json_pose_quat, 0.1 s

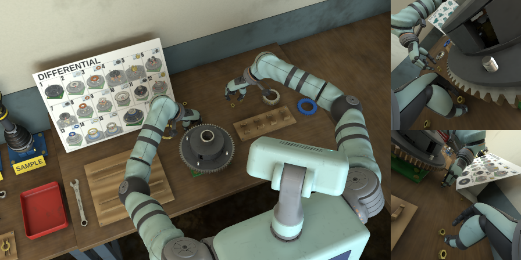R 638 -156 45, 0 0 -100, 41 91 0, 14, tips 12 21 104, 13 57 106, 5 37 62. L 598 25 13, -1 0 -100, -8 100 0, 14, tips 13 -21 105, 12 -57 105, 6 -37 62. Base. Camera -86 269 1180, 49 -18 -85, -37 -93 -1
{"right": {"position": [0.638, -0.156, 0.045], "rotation": [0.001, -0.207, -0.978, -0.002], "gripper": 0.014, "thumb": [0.012, 0.021, 0.104], "index": [0.013, 0.057, 0.106], "middle": [0.005, 0.037, 0.062]}, "left": {"position": [0.598, 0.025, 0.013], "rotation": [0.004, 0.039, -0.999, 0.000], "gripper": 0.014, "thumb": [0.013, -0.021, 0.105], "index": [0.012, -0.057, 0.105], "middle": [0.006, -0.037, 0.062]}, "base": [0.000, 0.000, 0.000]}

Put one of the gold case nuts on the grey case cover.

{"right": {"rotation": [0.001, -0.208, -0.978, -0.003], "thumb": [0.012, 0.021, 0.105], "index": [0.012, 0.058, 0.106], "middle": [0.005, 0.037, 0.063]}, "left": {"position": [0.598, 0.025, 0.012], "rotation": [0.004, 0.039, -0.999, 0.001], "gripper": 0.005, "thumb": [0.013, -0.028, 0.104], "index": [0.012, -0.052, 0.105], "middle": [0.006, -0.036, 0.061]}}
